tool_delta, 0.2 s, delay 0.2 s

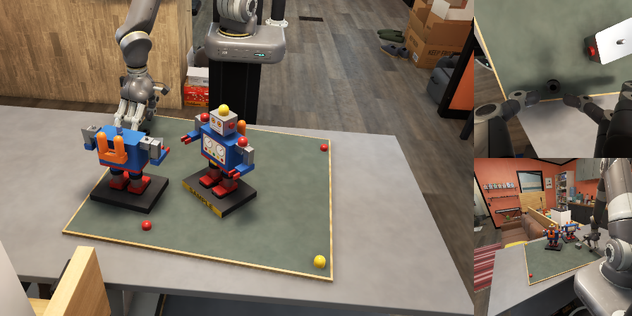R -274 698 1091, 0 100 0, -35 0 -94, 38, tips 0 -34 161, 30 124 158, 0 27 159, -30 124 158. Base. Camera 752, 3 60 80, 100 -5 0

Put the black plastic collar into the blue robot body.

R500500504500500500502t500500497i500501498m500501501r500501498 B500500500
